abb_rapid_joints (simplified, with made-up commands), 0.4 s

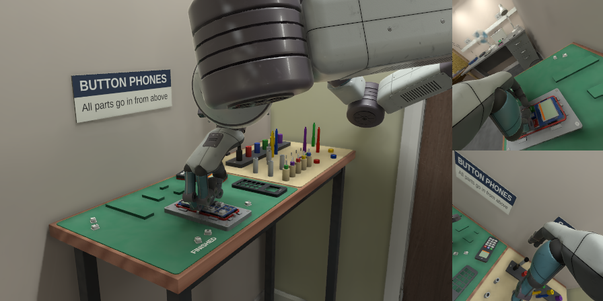R joints 84 25 -36 118 33 -115 47, 711 -82 1058, 0 0 -100, 100 0 0, 119, tips 21 -14 152, 30 130 154, 6 130 155. L joints 111 46 -99 110 64 -112 155, 658 268 826, 0 0 -100, 1 -100 0, 0, tips 24 -44 134, 27 -73 136, 9 -54 88. Torso joints 408. Camera 254 901 1146, 47 -84 -25, -87 -49 -1
T_ROB_R: MoveAbsJ [84.0,24.6,-35.5,118.4,33.3,-115.2,47.1], v10, fine, tool0;
T_ROB_R: g_MoveTo 119.0;
T_ROB_R: Set_thumb [21.3,-13.5,151.9];
T_ROB_R: Set_index [30.0,129.6,153.6];
T_ROB_R: Set_middle [5.7,130.3,154.5];
T_ROB_L: MoveAbsJ [110.8,46.0,-99.2,110.4,63.8,-111.8,155.1], v10, fine, tool0;
T_ROB_L: g_MoveTo 0.0;
T_ROB_L: Set_thumb [24.0,-43.7,133.7];
T_ROB_L: Set_index [27.0,-73.1,135.9];
T_ROB_L: Set_middle [8.8,-53.7,87.5];
Set_torso [407.9];

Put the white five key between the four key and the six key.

T_ROB_L: MoveAbsJ [114.4,45.8,-102.3,111.0,65.9,-110.6,155.6], v40, fine, tool0;
T_ROB_L: Set_thumb [23.9,-44.1,133.7];
T_ROB_L: Set_middle [8.8,-53.9,92.5];
